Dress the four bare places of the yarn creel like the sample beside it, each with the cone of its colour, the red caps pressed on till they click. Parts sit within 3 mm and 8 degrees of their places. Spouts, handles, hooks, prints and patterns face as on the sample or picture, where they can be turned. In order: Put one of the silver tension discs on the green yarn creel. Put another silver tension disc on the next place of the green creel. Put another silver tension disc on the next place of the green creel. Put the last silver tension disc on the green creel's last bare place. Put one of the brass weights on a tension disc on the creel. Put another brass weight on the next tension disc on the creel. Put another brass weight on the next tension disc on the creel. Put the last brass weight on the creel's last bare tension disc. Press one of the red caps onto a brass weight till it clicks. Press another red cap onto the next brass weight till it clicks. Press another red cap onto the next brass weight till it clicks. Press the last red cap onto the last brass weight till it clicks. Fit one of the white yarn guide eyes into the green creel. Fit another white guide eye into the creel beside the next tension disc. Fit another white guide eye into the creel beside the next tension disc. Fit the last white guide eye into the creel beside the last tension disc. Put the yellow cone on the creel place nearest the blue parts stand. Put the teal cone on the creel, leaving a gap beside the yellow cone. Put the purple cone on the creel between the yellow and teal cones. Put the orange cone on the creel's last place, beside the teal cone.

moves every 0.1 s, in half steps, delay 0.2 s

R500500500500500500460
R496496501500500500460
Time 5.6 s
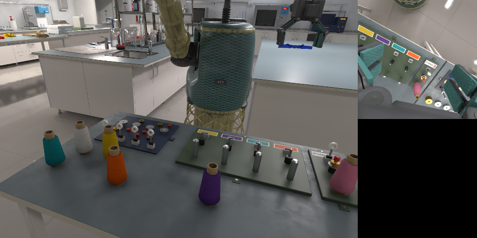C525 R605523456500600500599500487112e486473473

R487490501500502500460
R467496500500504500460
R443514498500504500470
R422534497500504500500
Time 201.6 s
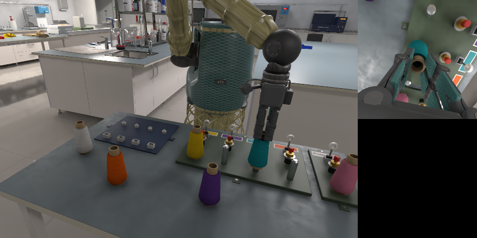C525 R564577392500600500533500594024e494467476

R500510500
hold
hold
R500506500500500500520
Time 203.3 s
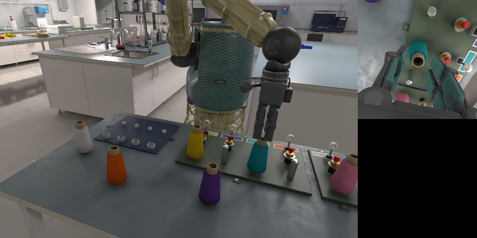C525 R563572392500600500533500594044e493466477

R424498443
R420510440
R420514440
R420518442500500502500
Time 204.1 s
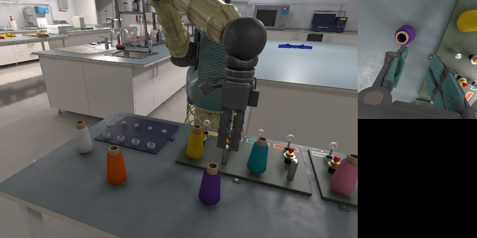C525 R533569369500600501533499594044e480477471

R485526488
R497514497
hold
R501500502
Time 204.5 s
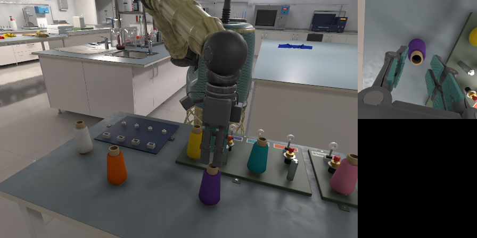C525 R525576363500600500533500594044e477483468

hold
hold
hold
hold
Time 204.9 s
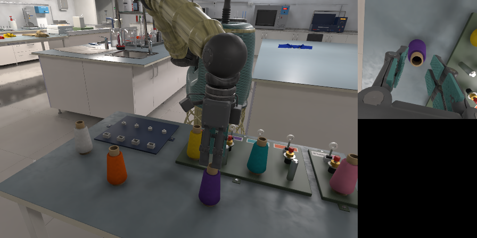C525 R524576363500600500533500594044e477483468

R502500500
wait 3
R502506499
R502516499
R502524499
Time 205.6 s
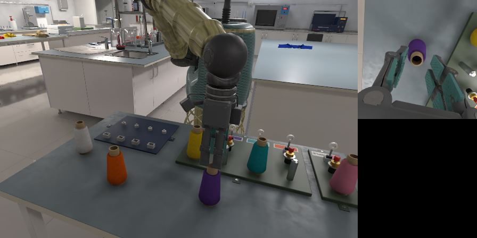C525 R525577363500600500533500594044e477483468

R500526498
R500522500e505504495
R500518500
R502510500
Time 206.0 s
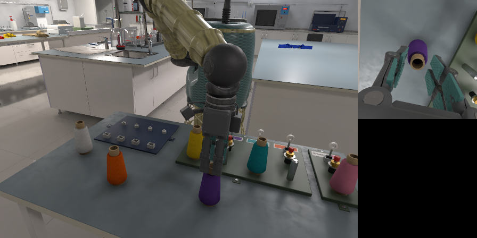C525 R525582362500600500533500594044e477485466

hold
hold
R500500500500500500474
hold
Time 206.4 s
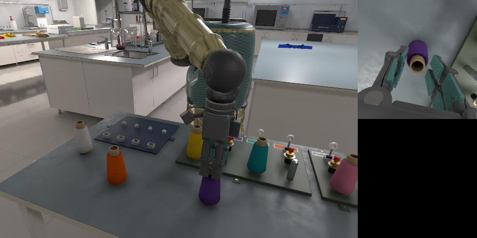C525 R525584362500600500533500594044e478486466

hold
hold
hold
R500498500500500500492
hold
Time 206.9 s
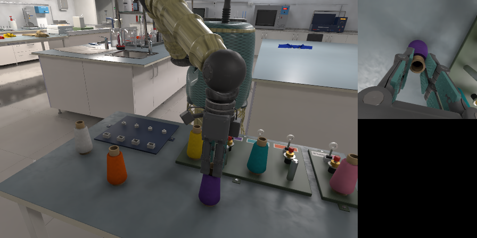C525 R525584362500600500533500594024e478486466

hold
R501488502
R503472505
R506450516
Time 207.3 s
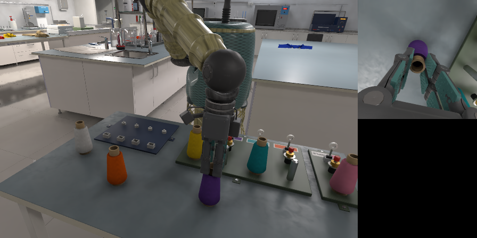C525 R525584362500600500533500594024e478486466

R513432530
R522428551
R530436568
R535448579
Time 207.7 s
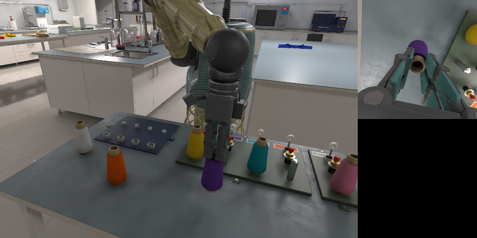C525 R527572367500600500533500594024e477480470

R538458586
R539466589
R537468588
R534478577
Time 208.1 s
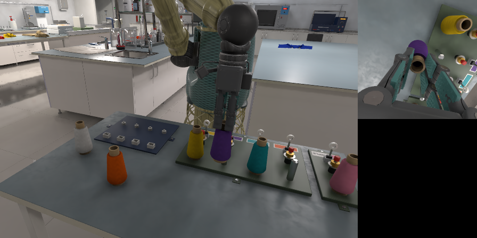C525 R534562384499600499533501594024e476466481

R527492563
R519510540
R510518519
R502514507
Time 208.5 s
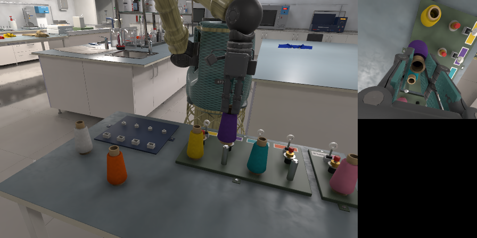C525 R540559399499600500533501594024e475457490

hold
hold
hold
R500504500
R500508500
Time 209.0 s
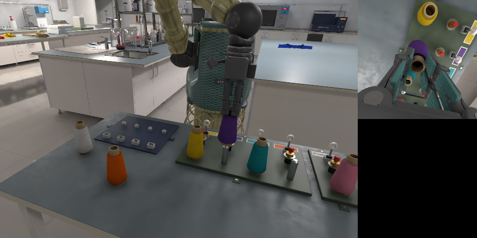C525 R541561401500600500533500594024e475457490

R500514500
R502516500
R502520500
R500526500
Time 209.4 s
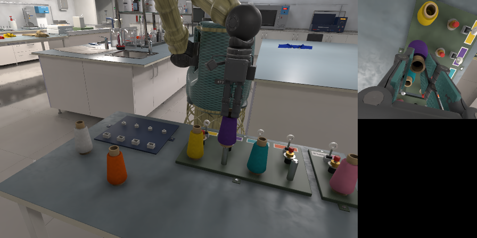C525 R541563401500600500533500594024e475457490

R500536500
R500546500
R500548500
R500546500
